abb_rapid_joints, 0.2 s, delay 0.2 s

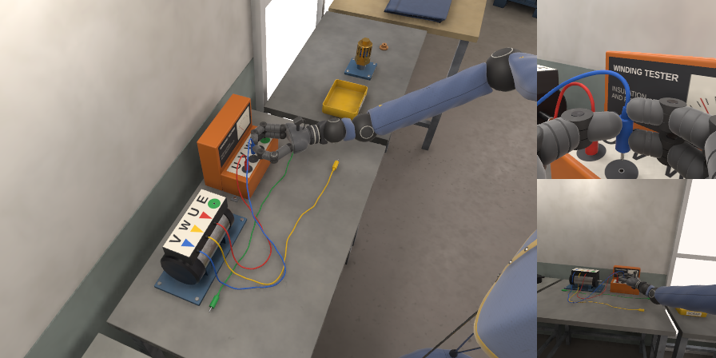R joints 59 38 -95 88 20 14 157, 911 38 142, 50 86 1, 87 -50 0, 4, tips 0 -16 159, 15 9 161, -15 13 161. Torso joints 730. Camera 196 654 1099, 47 -44 -76, -70 -71 -2
MoveAbsJ [59.4,38.3,-94.7,87.8,20.4,13.7,156.6], vmax, fine, tool0;
g_MoveTo 4.2;
Set_thumb [0.0,-15.6,159.3];
Set_index [15.2,9.3,160.5];
Set_middle [-15.2,12.9,160.8];
Set_torso [730.4];

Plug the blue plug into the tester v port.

MoveAbsJ [58.7,37.8,-94.8,86.9,20.9,14.2,155.0], vmax, fine, tool0;
g_MoveTo 0.0;
Set_thumb [0.0,2.4,147.3];
Set_index [15.2,-4.7,151.5];
Set_middle [-15.2,-3.1,151.8];
